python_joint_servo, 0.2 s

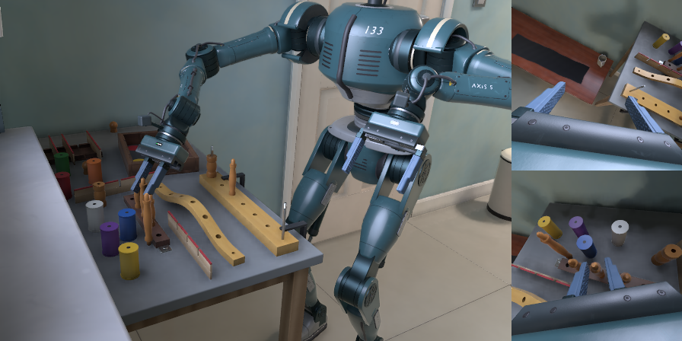R joints 73 29 -88 72 44 -46 -129, 687 -149 85, 69 11 -72, 16 -99 0, 29. L joints 74 77 -74 131 55 -70 -122, 462 296 203, 63 -1 -78, -1 -100 0, 110. Torso joints 358. Base. Camera 1257 698 586, -68 -61 -41, -68 73 5
right.servo_j([1.279, 0.510, -1.543, 1.261, 0.776, -0.798, -2.247])
right.gripper.move(0.029)
left.servo_j([1.287, 1.344, -1.298, 2.289, 0.952, -1.214, -2.126])
left.gripper.move(0.110)
torso.move(0.358)
base.move(0.000, 0.000, 0.000)

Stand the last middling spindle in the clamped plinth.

right.servo_j([1.266, 0.489, -1.546, 1.221, 0.769, -0.775, -2.252])
